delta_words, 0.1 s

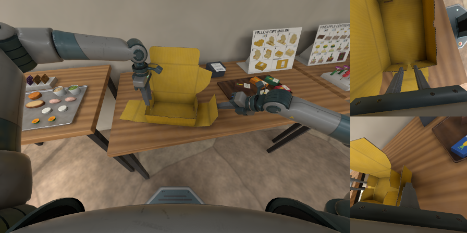R 229 465 442, -51 67 54, 76 65 -8, 0. L -149 452 475, 0 100 0, -10 0 -99, 36. Base. Head 0 51. Camera 541, 0 78 62, 100 0 0

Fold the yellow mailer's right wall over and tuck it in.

R left 27 up 23 away 2 tipaway 3 cw 3 tipleft 1 L down 8 tipaway 0 open 2 B500500500 E501500
